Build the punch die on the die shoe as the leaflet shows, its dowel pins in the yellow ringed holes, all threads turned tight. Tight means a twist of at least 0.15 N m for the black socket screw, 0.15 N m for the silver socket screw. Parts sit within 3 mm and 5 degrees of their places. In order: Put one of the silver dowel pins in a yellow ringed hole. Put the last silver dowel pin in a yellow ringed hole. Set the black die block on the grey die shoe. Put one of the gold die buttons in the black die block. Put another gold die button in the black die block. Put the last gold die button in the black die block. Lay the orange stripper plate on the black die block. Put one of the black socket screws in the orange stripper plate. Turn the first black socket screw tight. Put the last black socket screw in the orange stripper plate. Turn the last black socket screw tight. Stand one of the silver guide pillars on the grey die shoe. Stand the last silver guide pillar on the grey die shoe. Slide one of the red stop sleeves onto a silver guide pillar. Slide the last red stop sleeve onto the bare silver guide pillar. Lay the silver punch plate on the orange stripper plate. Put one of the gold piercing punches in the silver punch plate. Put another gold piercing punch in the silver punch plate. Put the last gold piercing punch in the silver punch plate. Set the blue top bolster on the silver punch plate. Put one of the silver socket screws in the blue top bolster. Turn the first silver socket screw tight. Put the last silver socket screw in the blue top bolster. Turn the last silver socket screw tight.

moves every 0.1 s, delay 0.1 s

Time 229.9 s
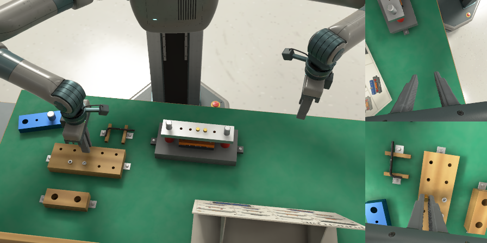C555 R424801430501600500487500401011e353724477 L586764439500600500529500596041e645709499

R500477501e501488500
R500463501e501482501
R501456502e503478500
R510451503e508475496
R520449503
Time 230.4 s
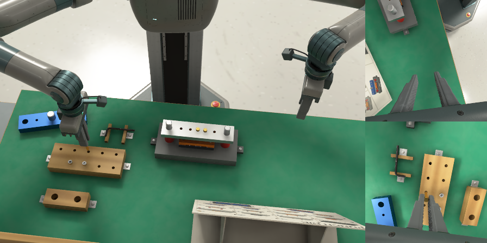C555 R424787430501600500487500401011e353717478 L586764439500600500529500596041e645709499

R536453505
R548460506
R557469508
R561475508
R563481509e548480469
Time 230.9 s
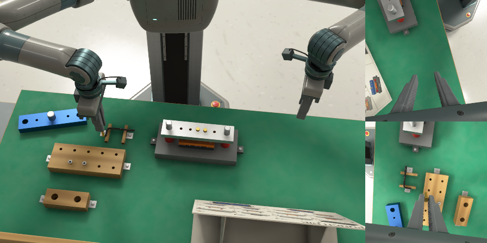C555 R444771432500600500487500401011e366707468 L586765439500600500529500596041e645709499

R564484509e552480470
R565487510
R565490510
R565493509
R565495509
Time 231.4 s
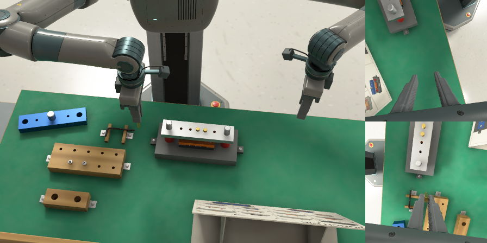C555 R471766435500600500487500401011e389700456 L586765439500600500529500596041e645709499

R565499509e561492480
R565502510
R563510509
R557518509
R540524506
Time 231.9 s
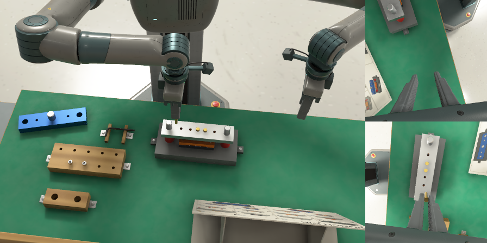C555 R501769439500600500487500401011e414698448 L586765439500600500529500596041e645709499

R522525504
R507518502
R501509502
hold
hold
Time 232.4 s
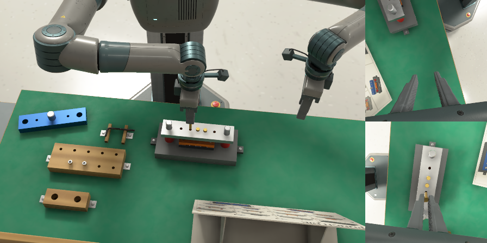C555 R505775439501600500487500401011e420702446 L586764439500600500529500596041e645709499

hold
hold
R499500501
R498502501
R499504501
R499506501
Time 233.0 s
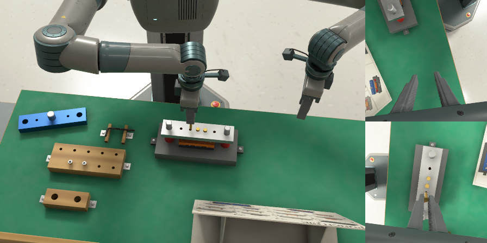C555 R505776439500600500487500401011e420703446 L586765439500600500529500596041e645709499

R499506501
R499506501
R499505501
hold
hold
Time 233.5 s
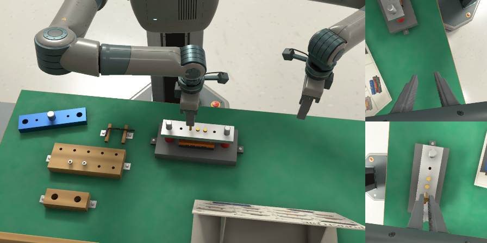C555 R505779439500600500487500401011e420704445 L586765439500600500529500596041e645709499

hold
hold
R499507501
R499515501
R499522501
R499522501
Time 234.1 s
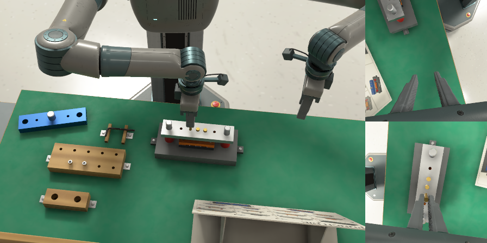C555 R505782439500600500487500401011e420707445 L586765439500600500529500596041e645709499

R499518501
R499514501
hold
R499504501
hold
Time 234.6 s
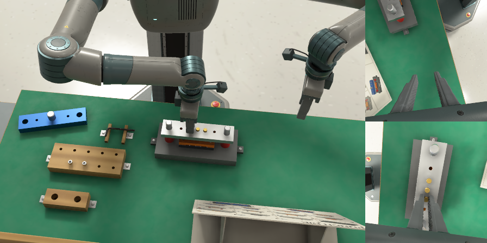C555 R505789439500600500487500401011e420710444 L586765439500600500529500596041e645709499

hold
R499500501500500500511
hold
hold
hold
R499493501
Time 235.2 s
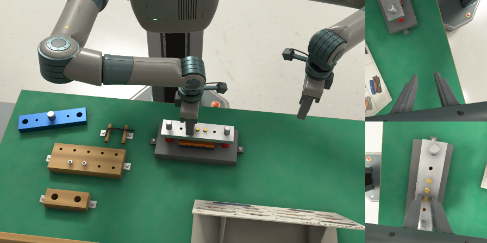C555 R505789439500600500488500401022e420710444 L586765439500600500529500596041e645709499

R499482501
R489471503e490482505
R472466506500498500500e473478509
R453470511500497500540
R439478514500496500540
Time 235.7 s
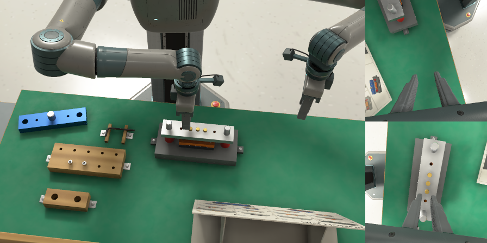C555 R498779441500600500489500401030e413703447 L587765439500600500529500596041e645709499

R433487515500496500540
R430493515500495500516
R430497515501495501500
R430499516501495501500e435507529
R430501516501496501500e437508533
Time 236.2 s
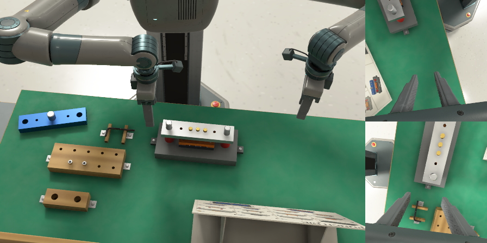C555 R469776447501600499496499400076e384704456 L586765439500600500529500596041e645709499

R430503516500496501500e435510538
R430505516500496501500e438513541
R430506516500496501500e439514546
R430508515501496501500
R431509515501496501500
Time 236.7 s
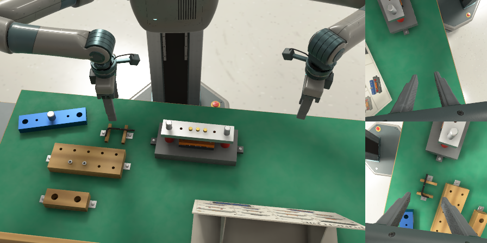C555 R440778453501600499502499400076e357709475 L586764439500600500529500596041e645709499

R431510515501495501500
R431512516500495501500
R432514516500496500500e457523563
R433518516500496501500e462521564
R435522515500496501500
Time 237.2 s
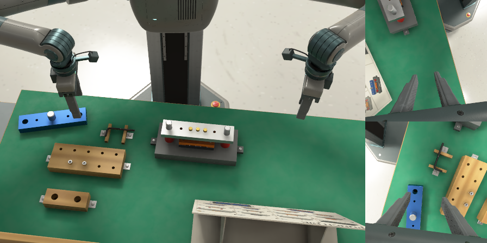C555 R408784460501600500509500400076e337719502 L586764439500600500529500596041e645709499

R437527514500496501500
R446530512500496501500
R460532509500497501500
R477527506500497501500
R490516503
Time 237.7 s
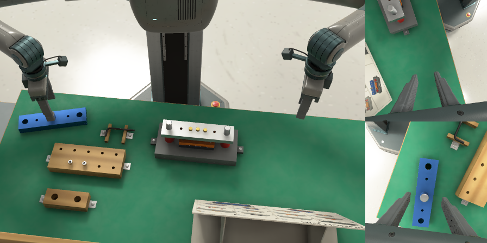C555 R390796464500600500514500401076e329728522 L586764439500600500529500596041e645709499

hold
hold
R500499501
hold
R500502501
R500515501
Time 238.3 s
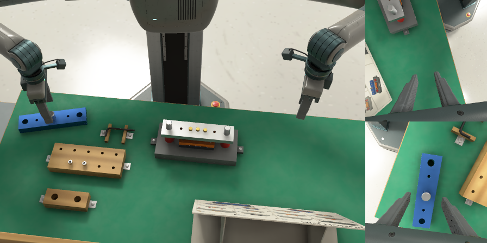C555 R389798464500600500515500401076e329728523 L586764439500600500529500596041e645709499

R500529501
R500533501
R500528501
R500522501
R500518501
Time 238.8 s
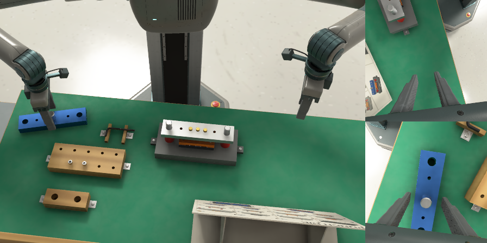C555 R389810464500600500515500401076e329731522 L586764439500600500529500596041e645709499

R500512501
hold
hold
R501500501500501499460
R501499501500501499460
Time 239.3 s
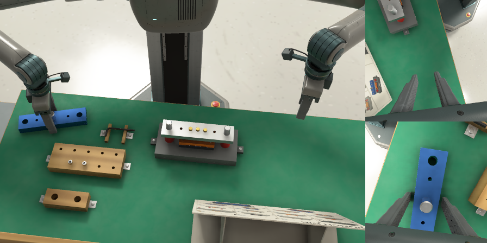C555 R389813464500600500515500401071e329732522 L586764439500600500529500596041e645709499

R501499501500500500460
R500499501500500500490
R500499501500500500490
R500499501500500500490
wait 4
R501487501
R502475501e501492498
R510459499500501500500e503487492
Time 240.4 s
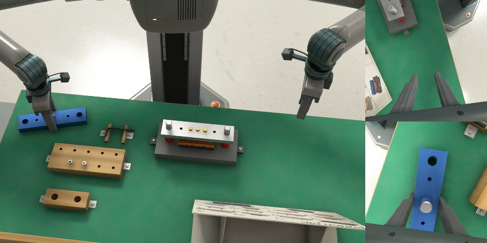C555 R389810464500600500514500401056e329731522 L586764439500600500529500596041e645709499

R520449497500502500500e505484482
R532449494499503500500e511483468
R541454492499503500500e516481458
R548461491500503500500e520479450
R552467490500503500500e525476446
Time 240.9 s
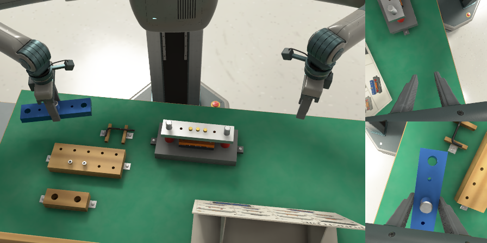C555 R402792461500600500510500401056e333724510 L586765439500600500529500596041e645709499

R554470490500504500500
R555473490
R556476491500503500500
R557478490500503499500
R558480490500504499500e543479449
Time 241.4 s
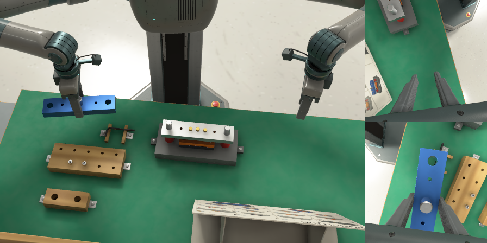C555 R423783457500600500506500400056e346714487 L586764439500600500529500596041e645709499

R558481490e546478452
R558482489499503500500e549478454
R558484489499503500500e550482457
R558485489499503500500e552484460
R558486490500503499500e554485464
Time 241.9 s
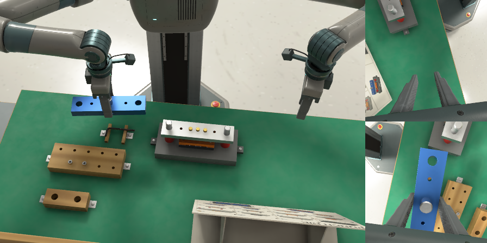C555 R447776452500600500500500400056e367706467 L586765439500600500529500596041e645709499

R559487490500503499500e555486467
R559488490499503499500e556488470
R559489489499503500500e557490472
R558490489499503500500e557492475
R558492489500504499500e559494478
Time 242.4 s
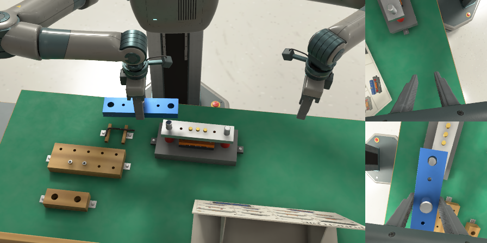C555 R472772446499600500496500400056e391701454 L586765439500600500529500596041e645709499

R558494490500504499500e557496481
R558496490500503499500e558496484
R558499489499503499500e558499486
R556504489499503500500e557503488
R552510490499503500500e554508490
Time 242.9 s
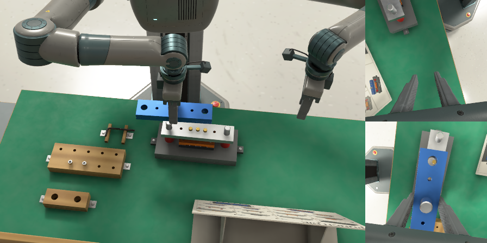C555 R500772441500600500490500401056e416699447 L586765439500600500529500596041e645709499

R538516493e539512492
R522519496499502499500e523514494
R508514499e509509497
hold
hold
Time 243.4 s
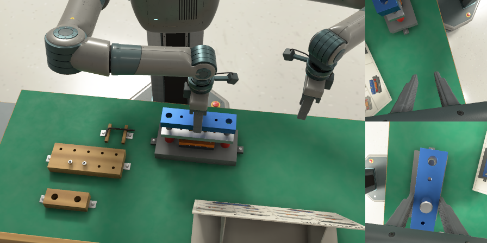C555 R511779439500600500487500401056e426703445 L586765439500600500529500596041e645709499

hold
hold
R499497501
R498499501
R498501501
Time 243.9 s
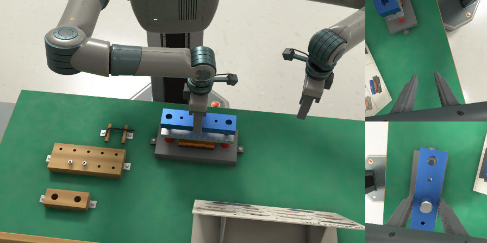C555 R511779438500600500487500401056e426703445 L586765439500600500529500596041e645709499

R498503501
R498504501
R499504501
R499504501
R499504501
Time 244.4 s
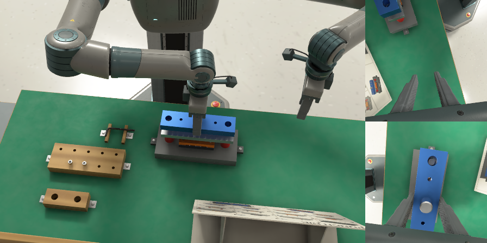C555 R510782438500600500487500401056e426705444 L586765439500600500529500596041e645709499

R499504501
R499504501
R499504501
R499504501
R499504501
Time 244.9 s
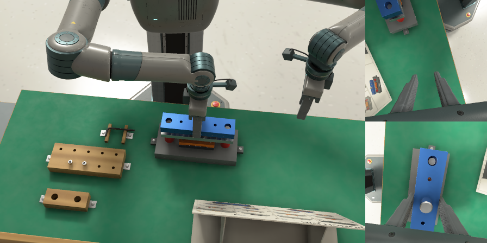C555 R510785438500600500487500401056e426707444 L586765439500600500529500596041e645709499

R499504501
R499504501
R499504501
R499504501
hold
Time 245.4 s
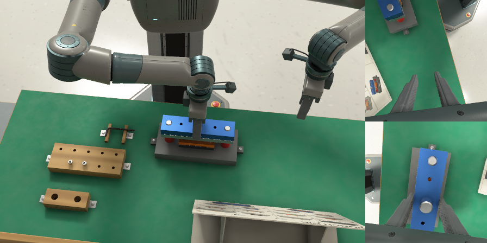C555 R510788438500600500487500401056e426709444 L586765439500600500529500596041e645709499

hold
hold
R499501501500500500510
R499498501
R499488501
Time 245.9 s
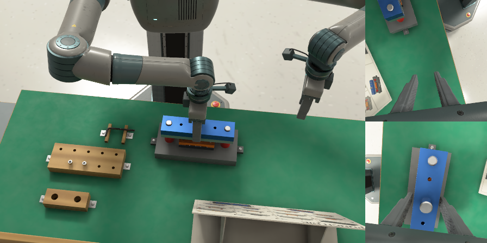C555 R510788438500600500487500401066e426709444 L586765439500600500529500596041e645709499

R499475501
R499464501
R497458501500499500500
R490455499500494500500
R480458497500489500460
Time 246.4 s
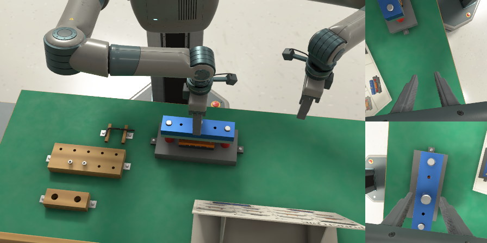C555 R510775438500600500489500401066e425702445 L586765439500600500529500596041e645709499

R465468493500484500500
R453479491500480500500e458496507
R445489488500478500500e451502508
R442495488500477500500
R442500488500477500500
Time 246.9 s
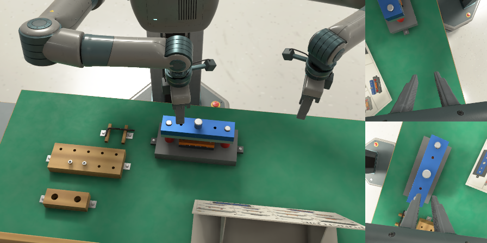C555 R491766434501600500517500401026e407699449 L586764439500600500529500596041e645709499

R442503488500477501500
R442505488500477501500
R442506488500477501500
R442508488500477500500
R442509487500477501500e457515518
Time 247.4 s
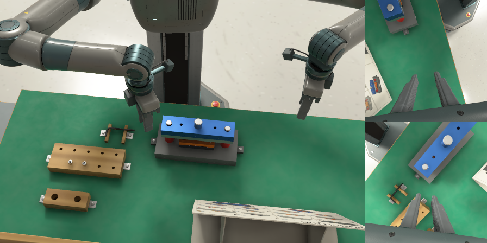C555 R467768428501600500549499413026e386706455 L586765439500600500529500596041e645709499

R443512488500477501500
R444514488500477501500
R444516488500477500500
R445518488500477500500
R446522489500477501500
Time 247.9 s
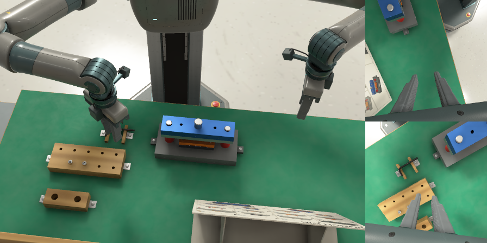C555 R444774423501600500575500434026e369714464 L586765439500600500529500596041e645709499

R448525489500477501500e471519520
R452531490500477501500e474520519
R457534491500477500500e478519517
R469536494499480500500
R480531496499484500500
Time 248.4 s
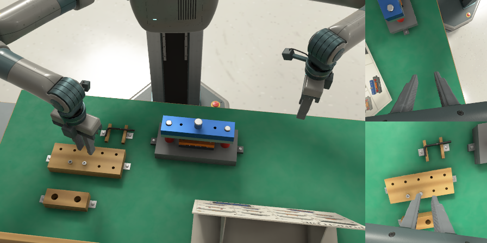C555 R424788419501600501593500463026e358722472 L586764439500600500529500596041e645709499

R490521499499490501500
hold
hold
R500499501500500500500
R500499501
hold
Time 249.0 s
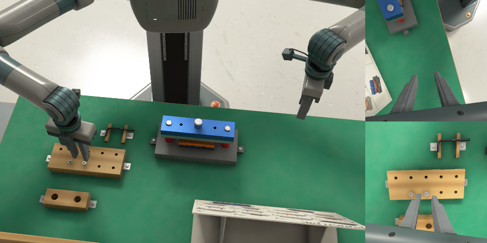C555 R422793418500600500596500471026e357725473 L586765439500600500529500596041e645709499

R500508501
R501524501
R501533501
R501532501
R500521501
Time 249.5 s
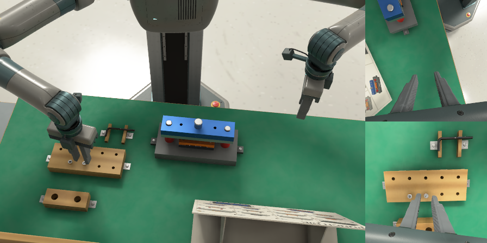C555 R422801418500600501596500471026e357729472 L586764439500600500529500596041e645709499

hold
R499503501
R499500501
R499500501500500500474
hold
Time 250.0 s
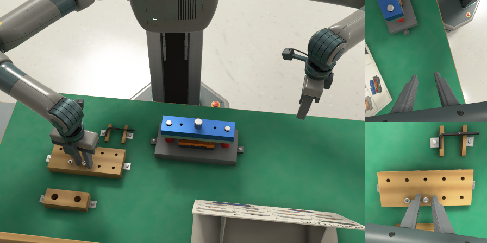C555 R422805418500600500596500471012e357731472 L586764439500600500529500596041e645709499

R500499501
hold
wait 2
R500488501
R500476501
R500463501
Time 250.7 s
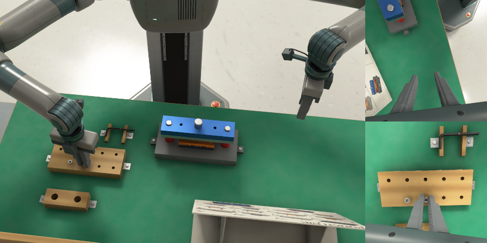C555 R422800418500600500596500471012e357730472 L586765439500600500529500596041e645709499

R501456502500499500500e501478500
R509451503500493500500
R520448505500486500500
R535452507500481500500
R546459510500478500500
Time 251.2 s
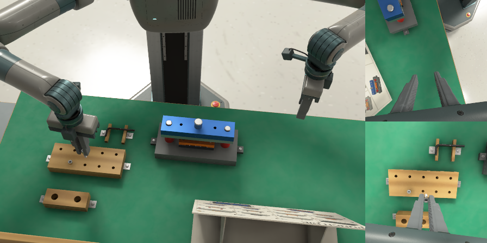C555 R428782419500600500599500483012e360720470 L586764439500600500529500596041e645709499

R555467511500477500500
R559472513500476500500e539482473
R561477513500477500500e542483473
R561480514500477500500e546485473
R562483514500477500500e549489473
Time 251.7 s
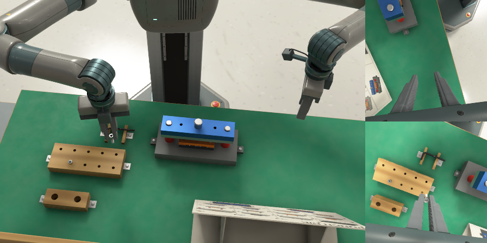C555 R452771424500600500599501517012e376712459 L586765439500600500529500596041e645709499

R563485513500476499500e550490475
R563487513500476499500
R564489513500477499500
R564491514500477499500
R564493514500477499500
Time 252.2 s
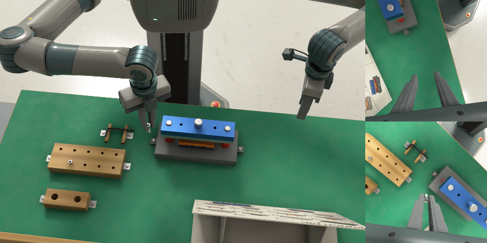C555 R480765429500600500587500549012e398708449 L586765439500600500529500596041e645709499

R564495514500476499500
R563497514500476500500e560497488
R563499514500477500500e560497491
R563502514500477499500
R562509513500477499500
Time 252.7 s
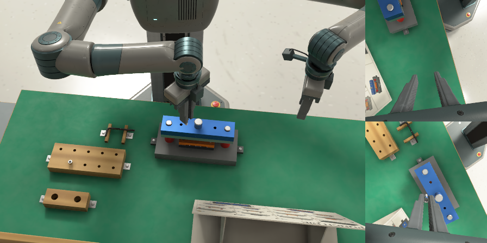C555 R507765434499600501565500576012e423707444 L586765439500600500529500596041e645709499

R557516512499477499500
R541521509499483499500
R523523506499489499500
R508517503
hold
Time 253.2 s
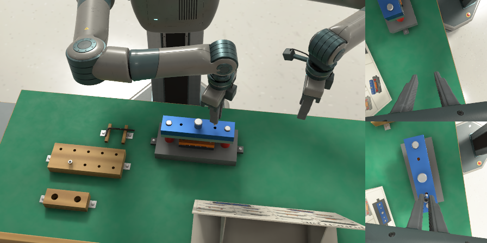C555 R523773437500600500546500589012e439712443 L586765439500600500529500596041e645709499

hold
hold
hold
R499500501
R499503501
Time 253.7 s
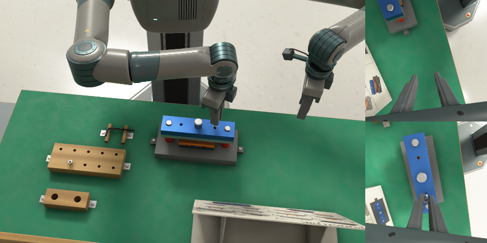C555 R524774437500600500546500589012e439713443 L586765439500600500529500596041e645709499

R499505501
R499506501
R499506501
R499506501
R498507501
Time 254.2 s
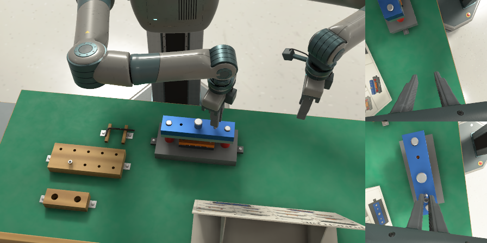C555 R524777437500600500546500589012e439715442 L586765439500600500529500596041e645709499

R498507501
R499507501
R499506501
R499506501
R499506502
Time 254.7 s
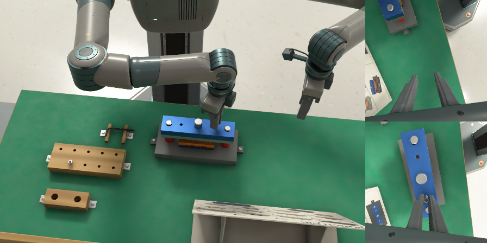C555 R524779437500600500546500589012e439716442 L586765439500600500529500596041e645709499

R499506502
R499506501
R499504501
hold
hold
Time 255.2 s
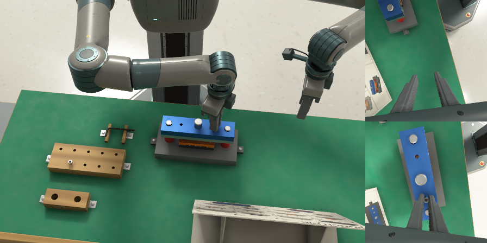C555 R523782437500600500546500589012e439718442 L586764439500600500529500596041e645709499

R500500501500522500500
R500500501500545500500
R500500501500563499500
R500499501500568499500e500492501
R500499500500570500500
